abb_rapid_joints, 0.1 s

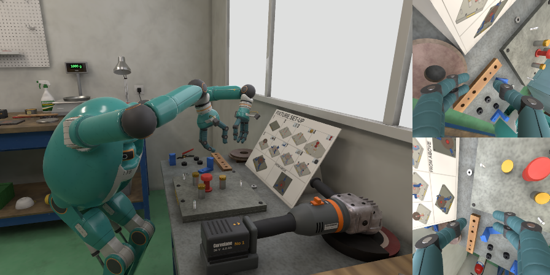R joints 126 54 -66 104 -88 84 38, 529 -5 163, 27 24 -93, -69 -62 -36, 46, tips 0 -35 145, 12 28 146, -12 28 146. L joints 120 73 -78 75 -54 89 -78, 578 226 128, -13 -41 -90, -28 -86 43, 42, tips 0 30 146, 12 -29 147, -12 -29 147. Torso joints 340. Base. Camera 747 -957 455, -26 93 -26, 96 26 -1
T_ROB_R: MoveAbsJ [125.5,53.5,-65.9,103.6,-87.7,84.1,38.2], vmax, fine, tool0;
T_ROB_R: g_MoveTo 45.8;
T_ROB_R: Set_thumb [0.0,-34.7,145.4];
T_ROB_R: Set_index [11.5,28.3,146.4];
T_ROB_R: Set_middle [-11.5,28.3,146.4];
T_ROB_L: MoveAbsJ [120.3,73.2,-78.4,75.1,-54.4,89.4,-77.8], vmax, fine, tool0;
T_ROB_L: g_MoveTo 41.8;
T_ROB_L: Set_thumb [0.0,29.7,145.8];
T_ROB_L: Set_index [11.5,-29.1,147.0];
T_ROB_L: Set_middle [-11.5,-29.4,146.7];
Set_torso [340.2];
Set_base [0.0,0.0,0.0];

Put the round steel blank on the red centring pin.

T_ROB_R: MoveAbsJ [123.5,46.7,-65.7,96.0,-90.0,78.0,24.8], vmax, fine, tool0;
T_ROB_R: g_MoveTo 32.1;
T_ROB_R: Set_thumb [0.0,-22.7,143.5];
T_ROB_R: Set_index [11.5,21.3,145.4];
T_ROB_R: Set_middle [-11.5,21.3,145.4];
T_ROB_L: MoveAbsJ [117.2,78.1,-78.8,68.9,-50.6,89.7,-81.9], vmax, fine, tool0;
T_ROB_L: g_MoveTo 42.5;
T_ROB_L: Set_thumb [0.0,30.6,145.8];
T_ROB_L: Set_index [11.5,-29.6,147.1];
T_ROB_L: Set_middle [-11.5,-30.1,146.8];
Set_base [0.1,-0.1,0.0];
